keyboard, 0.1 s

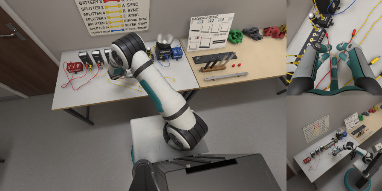R -69 801 638, 50 62 61, -23 77 -60, 31, tips 0 -24 147, 23 -7 147, 14 19 146, -14 19 147, -23 -7 147. Base. Camera 1659, 0 90 45, 100 0 0

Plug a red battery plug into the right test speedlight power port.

> d14 f4 w1 k3 e5 j4 x1
